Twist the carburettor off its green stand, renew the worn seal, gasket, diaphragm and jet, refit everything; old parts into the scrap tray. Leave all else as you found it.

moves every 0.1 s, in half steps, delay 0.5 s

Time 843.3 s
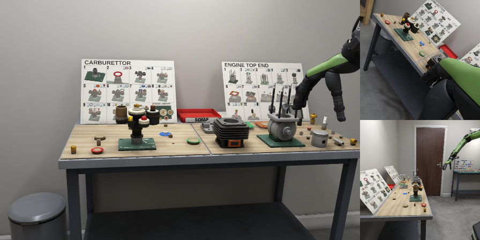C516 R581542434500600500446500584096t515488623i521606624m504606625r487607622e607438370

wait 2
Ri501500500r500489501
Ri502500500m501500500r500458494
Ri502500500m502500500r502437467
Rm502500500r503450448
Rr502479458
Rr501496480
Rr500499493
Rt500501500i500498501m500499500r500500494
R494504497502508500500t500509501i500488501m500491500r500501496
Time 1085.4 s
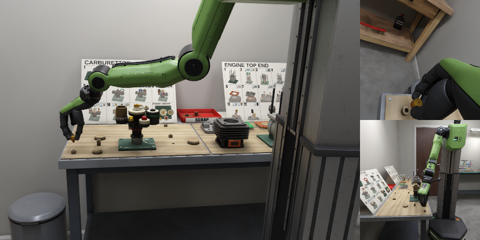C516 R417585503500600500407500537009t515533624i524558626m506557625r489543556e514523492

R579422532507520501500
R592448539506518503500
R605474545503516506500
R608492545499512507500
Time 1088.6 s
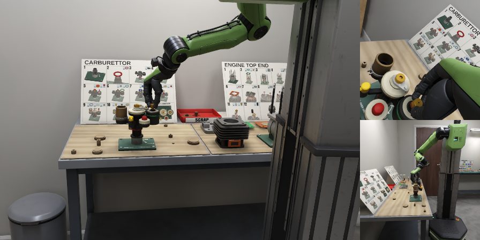C516 R478564529501600499450501587009t515533624i524557625m506556624r490543555e559500529

R499500499503546503500t501504499i500498499m500499499
Rt500499500i500501500m500501500
Rt500497500i500502500m500502500
R499500501t500496500i500503500m500503500
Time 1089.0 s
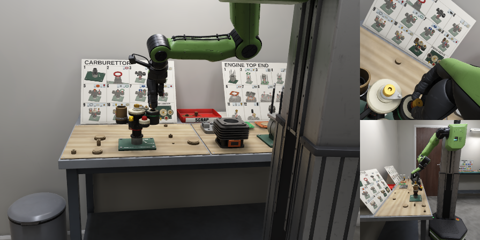C516 R478564529500600495507505600009t514533624i524557625m506557624r490543555e548512519

Ri500503500m500503500
hold
R500500500500494500500t501500500i499503500m500503500r500498504
R500500500499460499500r500497506
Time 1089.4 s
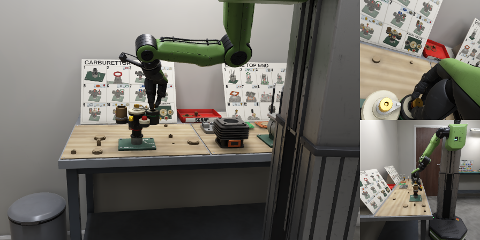C516 R478564529497600497533504594011t513532624i525558625m506558625r490543555e545514517

R500498500498422496500m500502500r500498508
R501498499501402499500i500501500
R500500497504398501500m500501501r500500504
R500500497506400503500
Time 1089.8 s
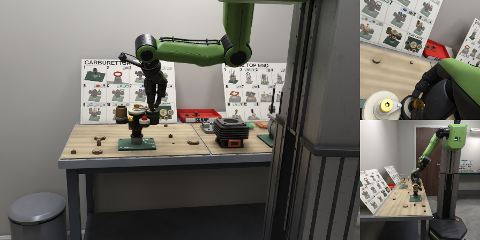C516 R478565529497600497533504594017t513529624i525561625m506561625r490543555e545514517

R500500497504400504500r500500502
R501500499503398503500
R499500499500400500500
R497500497503400497500
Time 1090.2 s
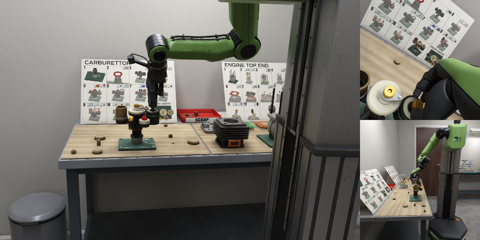C516 R478564529501600497475503597019t514529624i524564625m506563625r490541564e557503527

R498500496507406495500t501504500i500496500m500495500
R500500497506442497500t501505500
Ri500495500m500495500
Rt500501500i499500500m500499499
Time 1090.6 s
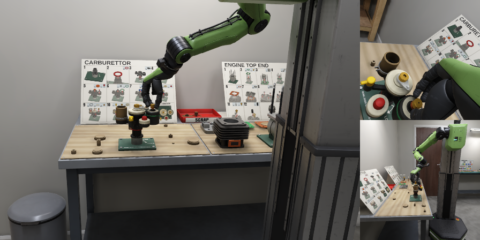C516 R478564529500600501415499552020t514529624i524564625m506564626r490540566e558478545

R500498500499510501500t501506498i499498499m500498498r500500499
R499500501494544503500t501512496i499495498m500495497r500500497
R499500501490580505500t502515494i499493497m500494497
R500498500495596506500t502515495i499494498r500500497
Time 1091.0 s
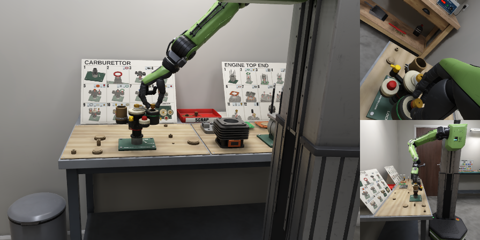C516 R478565529501600505400501500014t515532624i524560625m506560626r490540566e550466551

R500500500499602501500t503515495i499494498m500495498r500500497
R497500500497602497500i499493498
R497498500494600497500r500500497
R496498502493602496500
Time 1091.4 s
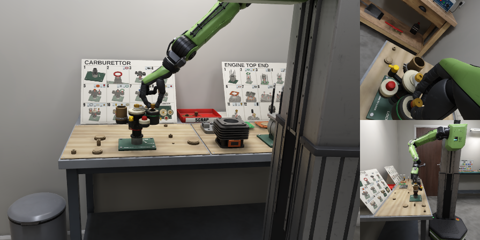C516 R478565529501600502403500523010t514533624i523559625m506557624r490541564e556473548

R496500502494602497500r500501497
R499500501497602503500
R500500500502594504500t503512497i499496499m500496499
R499500499501558501500t501504499i500499500m500499500r500499501
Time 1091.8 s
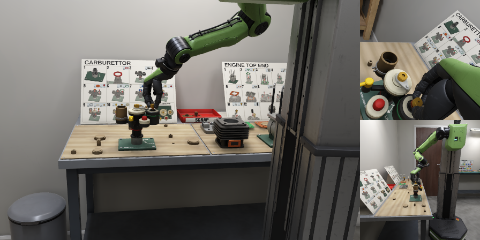C516 R479565529500600499445501584009t514534623i524559625m506557624r490541561e560499530

R497500500t500499500i500501500m500501500
Rt500497500i500502500m500502500
R499500501500492500500t501497500i500502500m500503500
R497500503499458499500i500502500m500502500
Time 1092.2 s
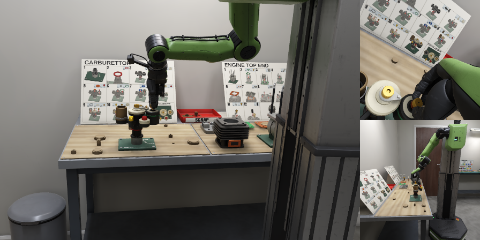C516 R479565529498600496518505598009t513533624i524558625m506557624r490542558e547513518

R499500501498422496500
R501500499501404499500m500501500r500500501
R501500499504400501500t500501500
R500500497506400503500m500501500
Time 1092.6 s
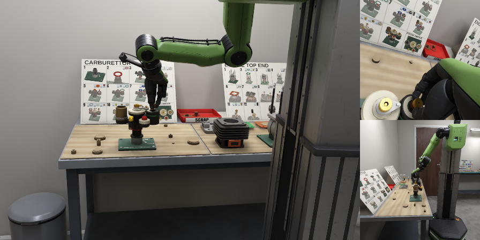C516 R478565529497600497533504594013t513531624i524560625m506559624r490540559e545514517

R498500496507398504500i500501500m500501500r500500501
R500500497504398504500
R500500500501398501500
R499500499503400497500
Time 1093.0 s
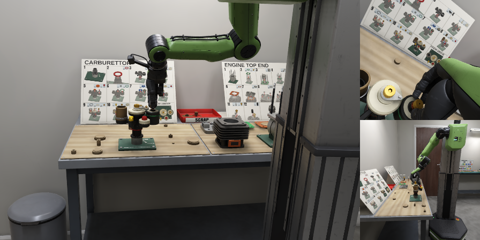C516 R478565529501600497476504597016t513530624i524561625m506560624r490540559e557503527

R498500496505408494500t501503500i500497500m500498501r500500506
R500500497504442496500t502504500i500496500m500497501
Rm500497501
R500498500499500501500t501502500i500501500m500501500r500500501
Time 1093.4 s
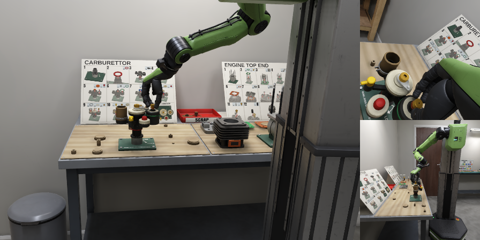C516 R478565529500600502415499552016t514530624i524562625m506562624r490540560e559478545

R500498500499510501500t501508498i499498499m500499498r500500498
R500500500496544502500t502514495i499495498m500495497r500500497
R499502501492580503500t502515495i499494498r500500497
R499500501495596506500t502515495i499493498m500494498r500500497
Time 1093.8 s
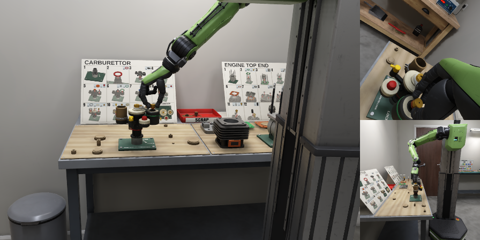C516 R478565529501600505400501500013t514532624i524559625m506559625r490540566e550466551

R497500500499600501500t503515495r500500497
R497500500497602497500i498493498r500500497
R497500500496602496500r500500497
R496500502493602496500r500501497
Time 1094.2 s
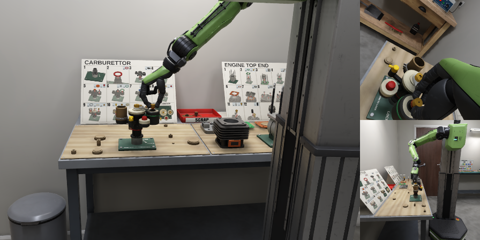C516 R478565529501600502403500523009t514534624i524559625m506558624r490540564e557474547

R499500501496602499500
R499500501499602501500
R499500501502594504500t503512496i499495498m500496498r500501499
R500500500503558503500t501504499i500499500m500499500r500500499
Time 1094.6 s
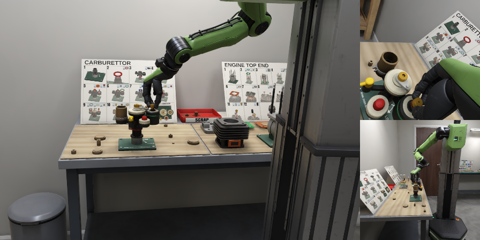C516 R479565529500600499445501584009t514534624i524559625m506557624r490540560e559499530

R499500501t500499500i500501500m500501500r500499501
Rt500498500i500502500m500502500r500499501
R499500501499492499500t501498500i500503500m500503500
R499500501498458496500
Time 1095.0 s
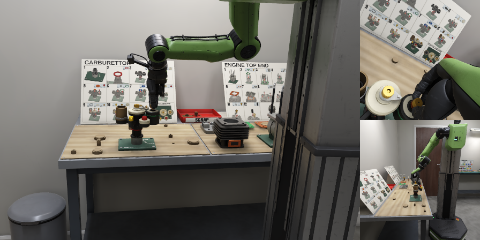C516 R478565529498600495518505598009t513534624i523558625m506557624r490541557e547513518

R497500500498422496500t501499500
R500500500501404499500
R501500499504400501500
R501500496506400505500
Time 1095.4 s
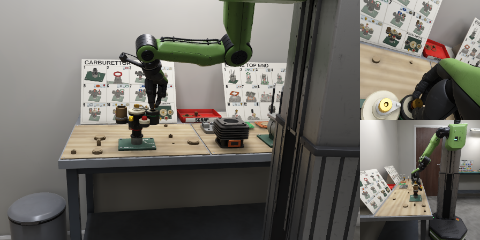C516 R478565529497600497533504594013t512531624i524560625m506559624r490541558e545514517

R500502497506398505500
R500502497504398504500t500501500m500501500
R500500497501400501500i500501500m500502500r500500503
R500500497503400497500t501500500i500502500m500502501r500499505
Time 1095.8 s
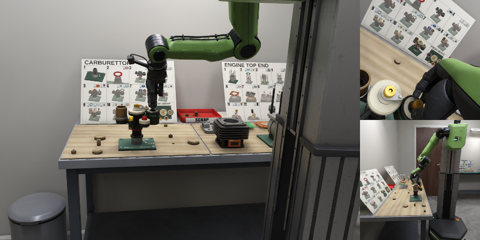C516 R478565530502600497475504597017t513530624i524562625m506561624r490541558e557503527

R500500497505406494500t502503500i500497500m500498501r500499508
R499498499504442496500t502504500
Ri500496500m500496500
Rt500501500i500501500m500500499
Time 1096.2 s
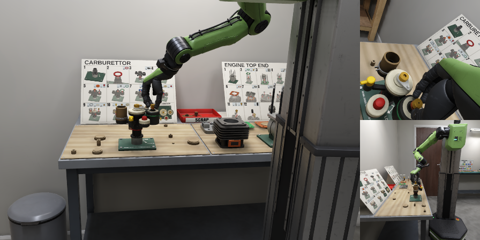C516 R478565529500600501415499553016t513530624i524562625m506561624r490541558e559479544

Rt501508498i499498499m500498499r500501498
Rt502514496i499495498m500496498r500500497
Rt502516495i499493498m500494498r500500497
R499500499499508501500t501516495i499492498m499493498r500500497
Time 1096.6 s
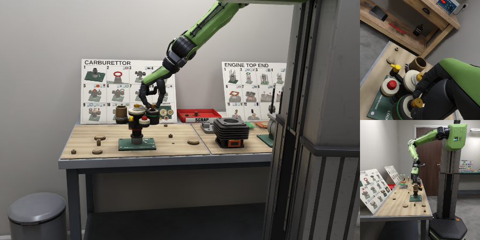C516 R478565529501600505400501501013t515531624i524559625m506560625r490540566e550466552

R499500499494542503500r500500497
R499498501493580505500r500500497
R500500503496598504500t503516495r500500497
R499500501499602501500r500501497
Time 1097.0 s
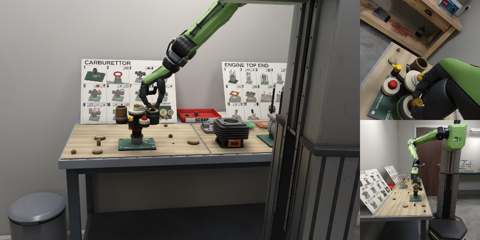C516 R478565529501600504400501501010t515534624i523559625m506558624r490540564e550466552

R497500500497602497500
R496500502494600495500
R497500503493600496500r500501498
R497500503493602499500
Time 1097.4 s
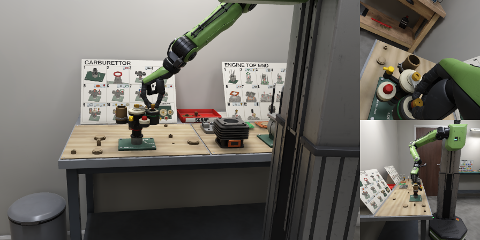C516 R478565529500600501408500540008t514534624i524558625m505556624r490540560e559479544

R500500503496602502500
R499500501500594503500t503512496i499495498m500496498r500501499
R499500501501558501500t501504499i500498499m500499499r500500501
R499500501501520501500t500499500i500501500m500501500
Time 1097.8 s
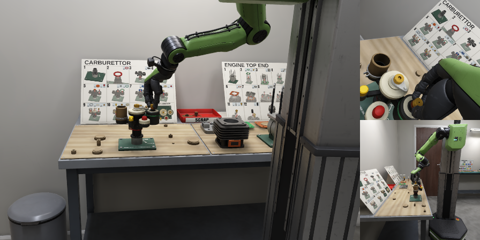C516 R478565529501600498462503592008t514534624i524558625m505557624r490541558e557504526

Rt500497500i500502500m500502500r500499501
R500500503499492499500t501497500i500504500m500503500
R499500501497458497500t501497500m500503500
R499500501497420497500
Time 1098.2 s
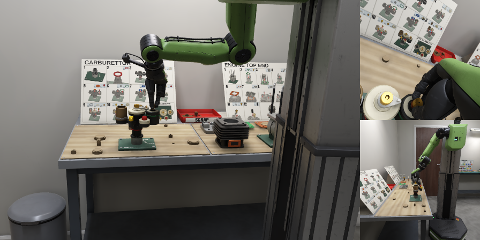C516 R478565529498600496531504595009t513534624i524558625m505557624r490542556e545514517

R500500500501402499500i500502500m500502500r500499503
R501500499504400501500t501500500m501502500r500499505
R500500497504400504500m501502501r500499506
R500500497506400505500r500500505
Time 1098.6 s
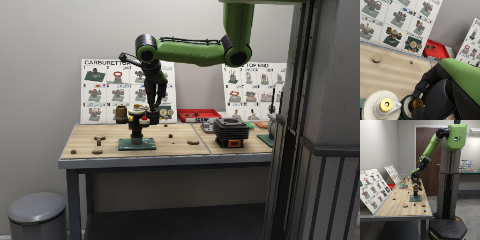C516 R478565529499600496521504598016t513530624i524562625m505560624r490542557e547513518

R500500497503400503500
R500500497501398501500r500500502
R499500499503398497500
R499500499504408496500t501504500i499497500m500496500r500500501
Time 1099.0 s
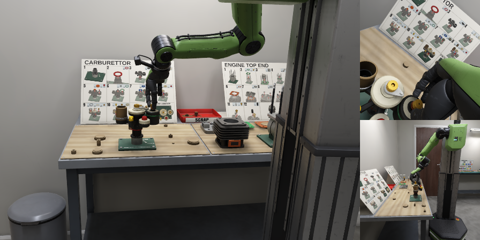C516 R478565530501600498457502590019t514529624i524563625m506563624r490540561e560498531

R500500497504444498500t501505500m500495500
Ri500496500m500495500
R501498499t500499500i500496501
R500498500497508500500t501504499i500501500m500499499
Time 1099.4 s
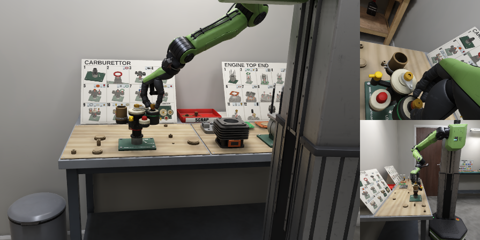C516 R478565529500600502406499535019t514529624i524564625m506564625r490540565e555472548

R499500501494542500500t501509498i499499499m500497498r500500498
R499502501493580505500r500500497
R500500500496598504500
R500498500499600501500t502510497i500498499m500498499r500500497
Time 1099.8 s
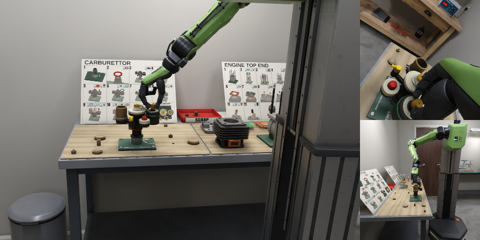C516 R478565529500600505400500501013t515532625i524560625m506559625r490540566e551467551

R496500499497602497500t503511497i500496499m500497499r500500497
R493500499496602496500t504511496i499494498
R494498500493602496500t505513496i499494498m500496499r500500497
R494500500494602497500t506515495i499494498m500495498
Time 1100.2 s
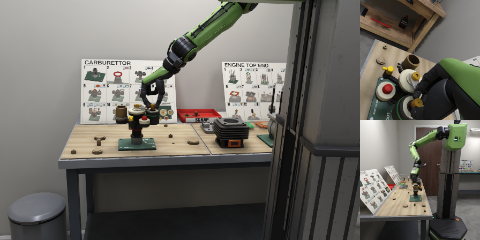C516 R478565529500600501408499540010t514533624i523560625m506557624r490540563e559480543

R496498502499602501500r500501497
R496498499502596504500t505511496i499496498m500497498
R494500500503558503500t501504499i500499500m500499500r500500501
R493500502501520501500t500499500i500501500m500501500
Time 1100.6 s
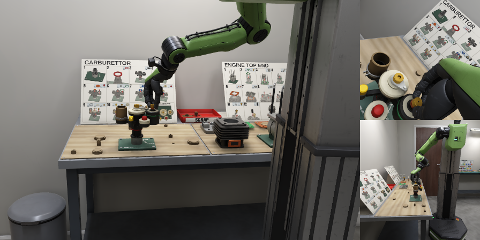C516 R479565529501600497462503592008t513534624i523559625m506556624r490540560e557504526

R494500503t500498500i500502500m500502500
R496500502500492500500t501497500i500503500m500503500
R497498503499458499500
R497498500498422496500t501499500i500499500
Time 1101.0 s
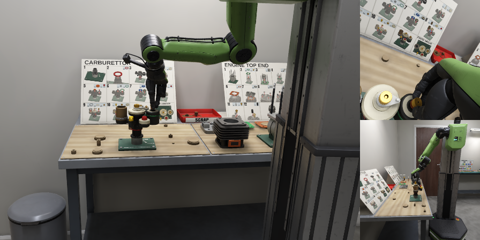C516 R479565529498600496531504595009t513535624i524560624m506557624r490541557e545514517

R500500500501404499500i500499500
R501500499504398501500
R500500497506398503500
R500502497506400505500
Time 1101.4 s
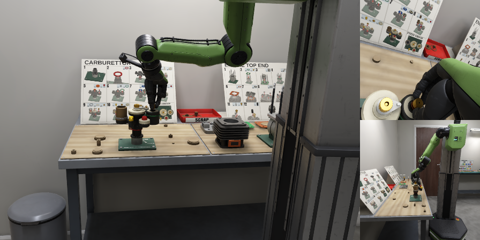C516 R478565529497600496528505596015t512531624i524562624m506560624r490541559e547512518

R501502499503400506500
R501500499501400501500
R499500499503400497500m500501500
R499500499506406497500t502504500i500499501m500498501r500499507
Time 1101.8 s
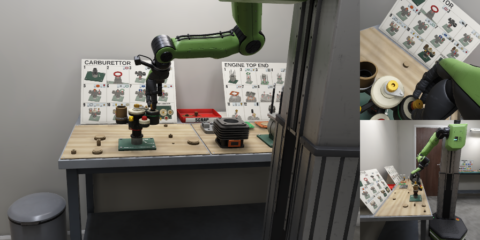C516 R478565529501600498457502590016t513530624i524561625m506560624r490541559e560498531

R499498499503444497500t502505500i500498501
Ri500497501
Rt501502499i500500499m500500499
R499500499499508501500t502508498i499498499m500498499r500501499
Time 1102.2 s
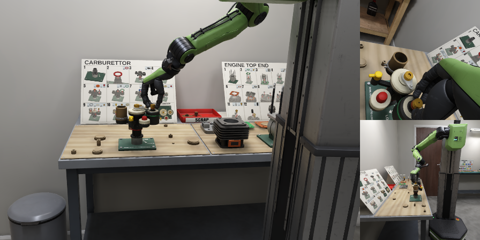C516 R478565529500600502406499535015t513530624i524561625m506560624r490541559e556473548

R499500499496542502500t502513496i499496498m500495497r500500497
R500500500494580503500t502514495i499495498
R500500500496598504500t503515495i499494498m499495498r500500497
R497500500499602501500t503515495r500500497
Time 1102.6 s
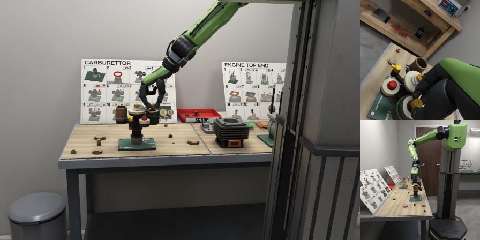C516 R478565529501600504400501501012t514532624i524559626m506558625r490540566e551466551

R496500499497602497500i499493498m499495498
R494500500494602495500t503515495r500500497
R496500502493602496500
R497500500494602497500r500501497
